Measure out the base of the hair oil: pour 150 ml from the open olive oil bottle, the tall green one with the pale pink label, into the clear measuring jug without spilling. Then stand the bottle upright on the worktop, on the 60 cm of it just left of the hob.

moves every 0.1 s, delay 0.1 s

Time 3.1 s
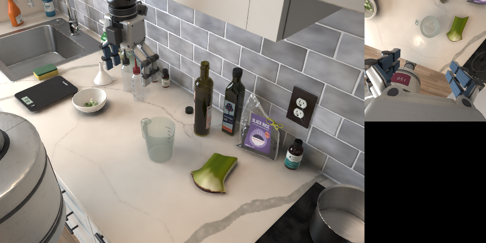C540 R465612436500600500580500439120e410502397

hold
R501501501501500500500
R502503502502501499500
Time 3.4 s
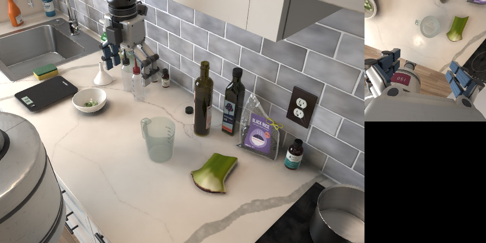C540 R465612436500600500580500439120e410502397

R504507504504502497500
R506512507507504495500
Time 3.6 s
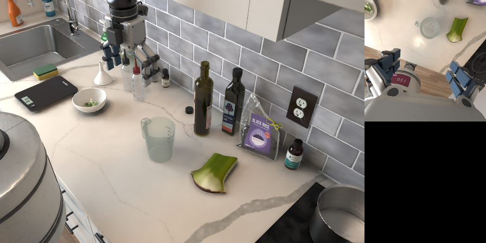C540 R466613437501600502579500439120e410502397

R508517511510506493500
R511520516513507492500
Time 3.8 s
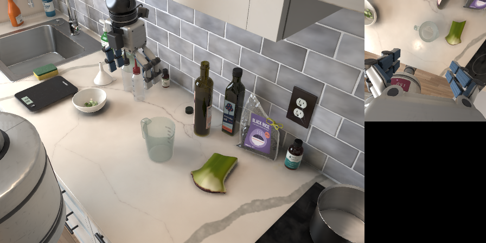C540 R467616438505600507577501436120e410502397

R513522520514508490500
R514522523513509488500
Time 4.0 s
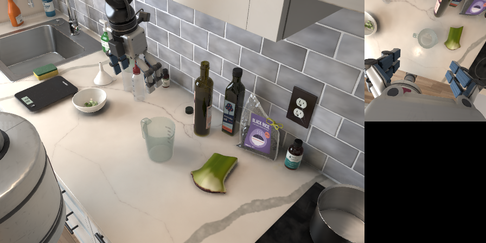C540 R470620442511598515574502433120e411502397

R514522524512510488500
R514522525511511487500
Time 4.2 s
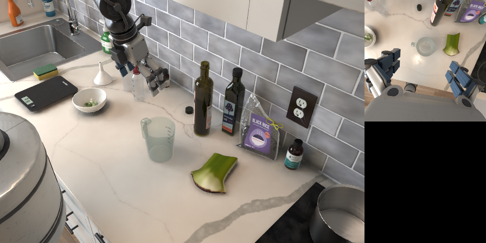C540 R472624446520595522570502428120e413503399

R514519522509511488500
R511514519507509490500
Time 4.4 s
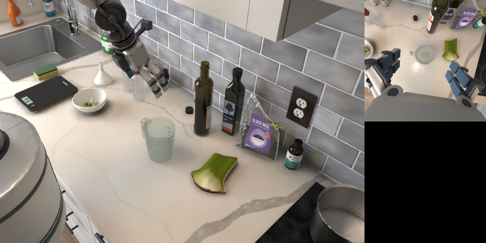C540 R475629451529592527564502423120e415505402

R509510516506507492500
R507510514504507492500
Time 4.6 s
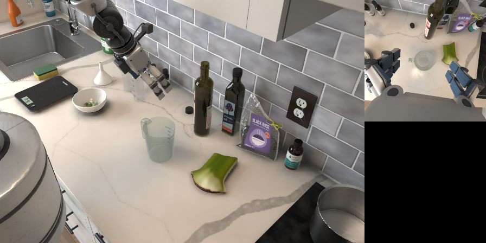C540 R477631454537588529560502420120e417507405

R510512517504509490500
R513515521504512488500
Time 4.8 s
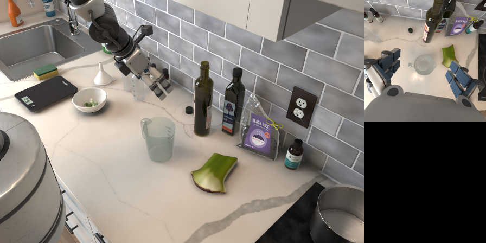C540 R479634457543585530556501417120e418508408

R514516523504513487500
R514515523503514486500
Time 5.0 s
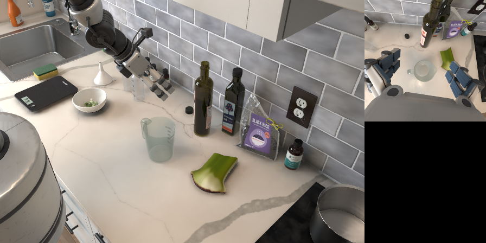C540 R482637461552580528548499412120e420512413

R512513521503514486500
R511513521503514486475
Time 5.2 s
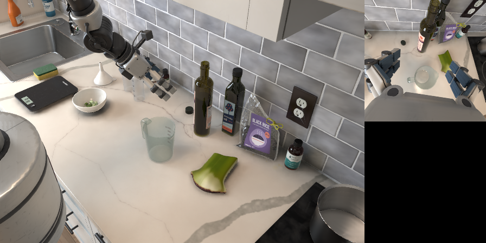C540 R484640465562575524540496408120e421516421

R510512521503513486500
R509512521502513485500
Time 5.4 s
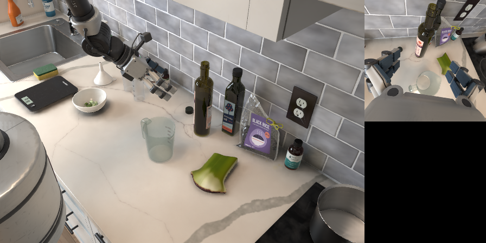C540 R486642469571568519530495405120e421522428

R507511521502513485500
R505511521502513485500
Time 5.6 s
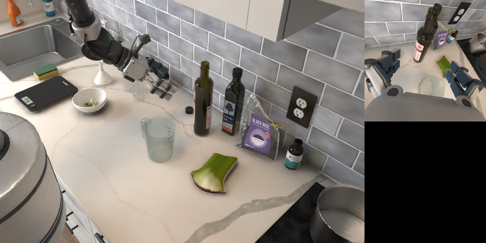C540 R488645473579560513521494402120e421528436

R504512521502513485500
R504513520503513485500
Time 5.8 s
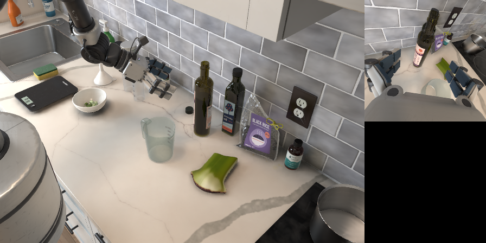C540 R489647477585552506511493401116e419535443

R504514518503513486500
R504514517503512486500
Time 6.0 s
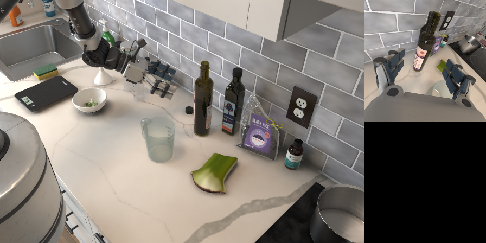C540 R490649481590543499501495400101e418544449

R504514514502510488500
R504512510502509489500
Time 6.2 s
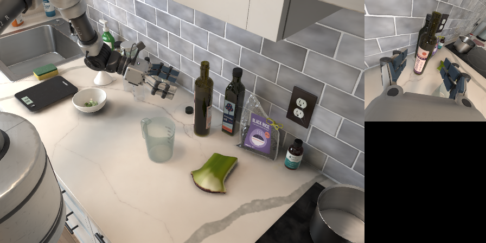C540 R491652484593535491492497400095e417554455

R503509506502506492500
R502506503501504495500
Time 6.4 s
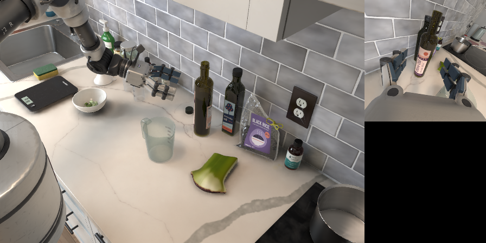C540 R492654486595529486486499401095e416562458

hold
R501500501
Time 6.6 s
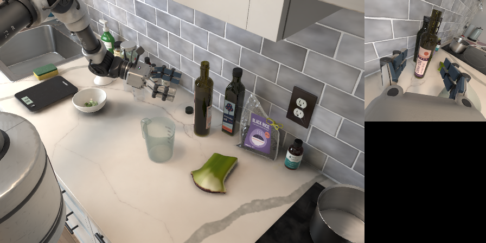C540 R492655486595526484484499401095e416566459

hold
hold
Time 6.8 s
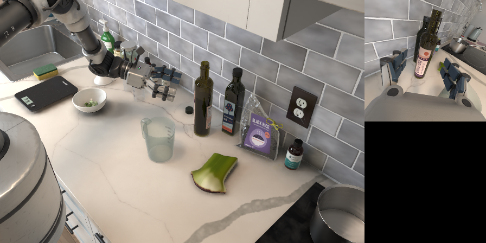C540 R492655486595526484484499401095e416567459

hold
R503502499
R507504497
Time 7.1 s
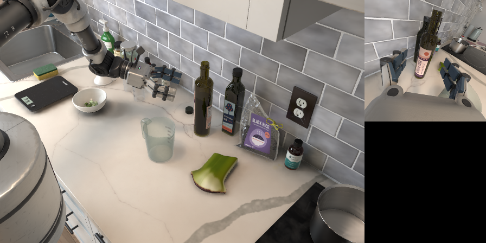C540 R492655486595526484484499401095e416567459

R515508495
R522511494
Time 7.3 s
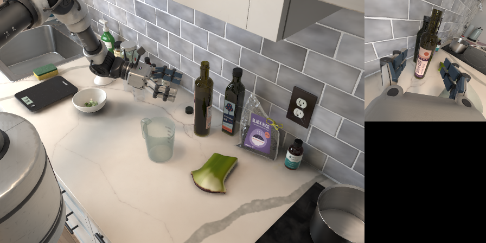C540 R493656486595526484484499401095e416568459

R531513493
R537514492
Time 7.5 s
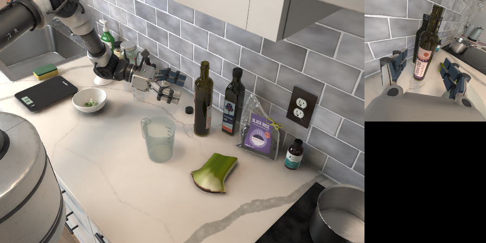C540 R497658485595526484484499401095e419570458

R537512493
R534511494
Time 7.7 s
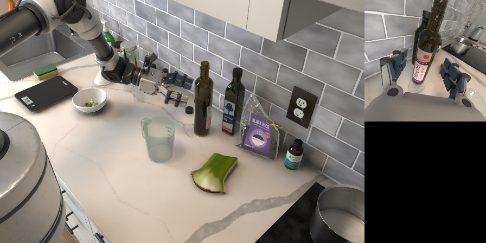C540 R504661483595526484483499401095e424573456

R527508495
R522506496500500500460
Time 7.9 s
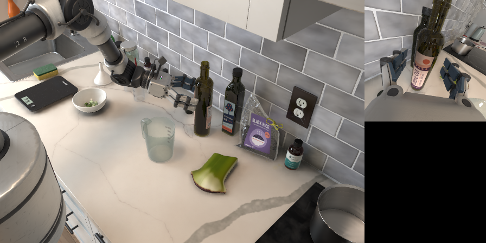C540 R511663482595526484483499401095e428577455

R516504497501500500460
R511503499501499500460
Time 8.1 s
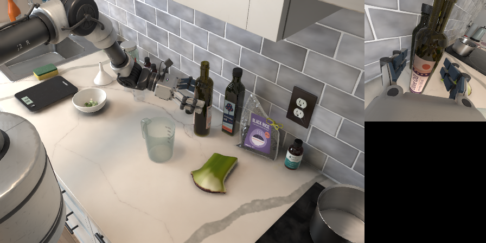C540 R516664481595526484483499401095e430579453

R506501499500499500460
hold
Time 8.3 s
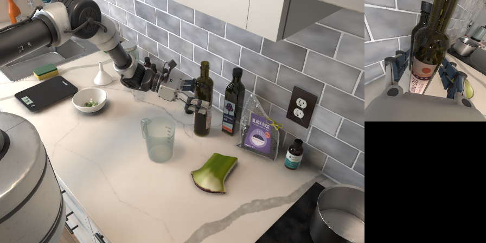C540 R518665481595526484484500401082e432580452

R500500500
hold
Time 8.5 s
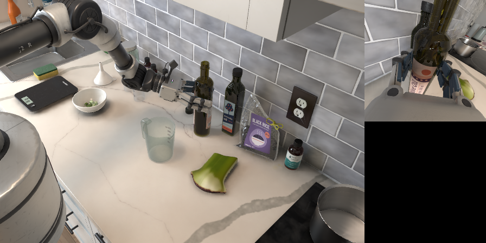C540 R519665481595526484484500401064e432580452

hold
hold
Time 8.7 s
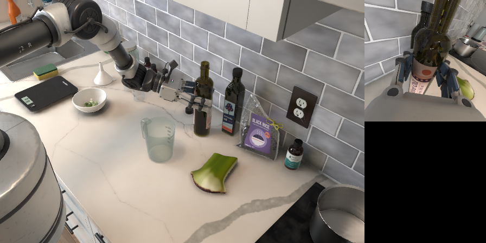C540 R519665481595526484484500401060e432580452

hold
R499496500
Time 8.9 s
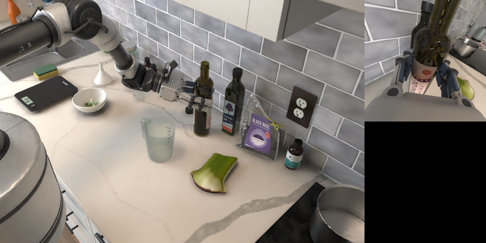C540 R519665481595526484484499401060e432580452

R498490500
R493479499501500500500
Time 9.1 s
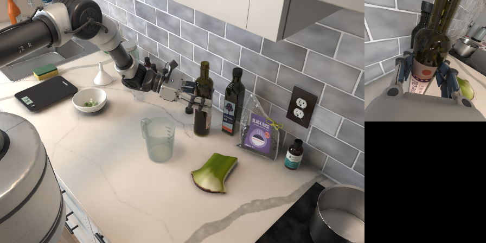C540 R519665481595526484484499401060e432580452

R487470499503500499500
R477468498509500499500
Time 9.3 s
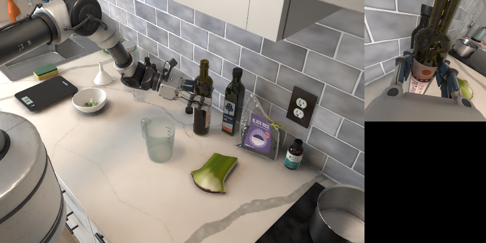C540 R518662481595526485484500401060e432576452

R471472500514500498500
R469480502518500498500
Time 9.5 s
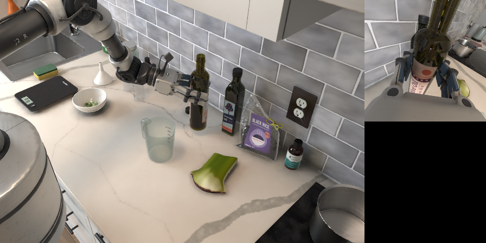C540 R514656480595527486485504401060e430569452

R470489504519500498500
R472496506519500498500
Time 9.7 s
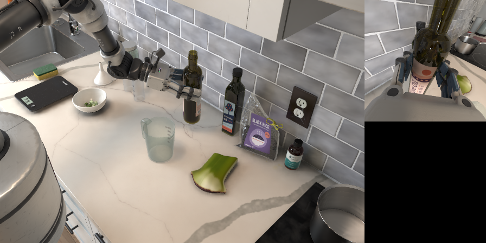C540 R508652481596527490485516402060e426562453

R472500508519500499500
R473504510520500499500
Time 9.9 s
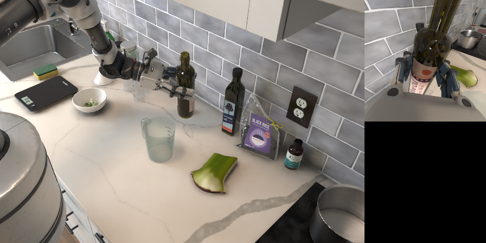C540 R502651482596527494486529405060e424560454

R474507510520500499500
R477511510519500499500
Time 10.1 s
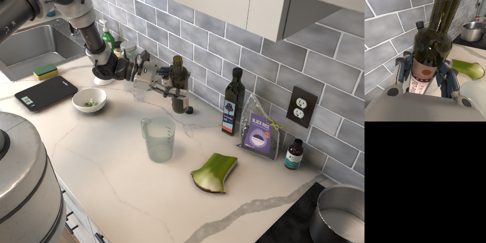C540 R497652483596527498486542410060e420559455

R479514509519499499500
R482515508520499499500
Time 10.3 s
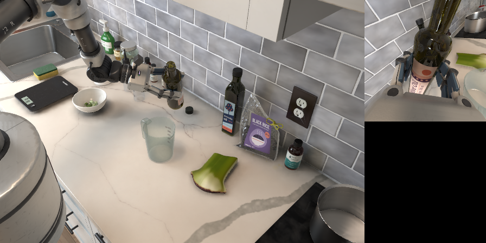C540 R492655485596527502487553416060e418561457

R484516506520499499500
R488515505520500499500
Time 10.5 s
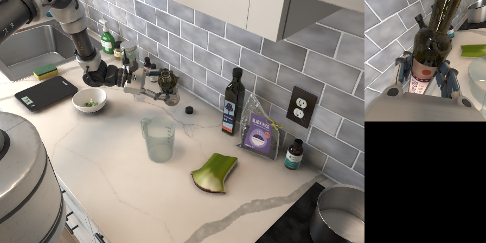C540 R489658487597525506488564424060e416564458

R490515504520500499500
R493513503520500499500
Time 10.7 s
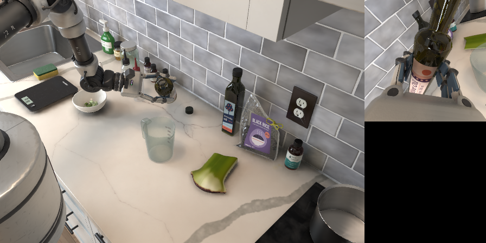C540 R486661488597524509488574433060e415567459

R495510501519500500500
R498506500516500500500
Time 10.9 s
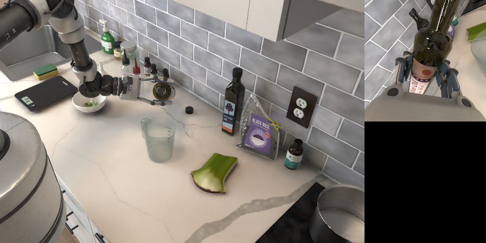C540 R485664489597521512489582444060e414571460

R499503500514500500500
R499501500510500499500
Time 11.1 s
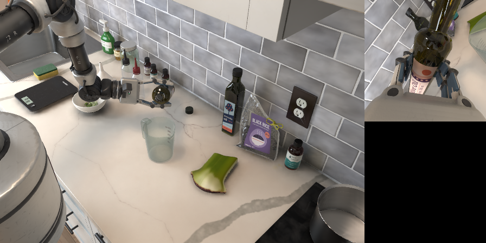C540 R484666489597520515489588453060e414573461

R499499500507500499500
R499498500504500500500
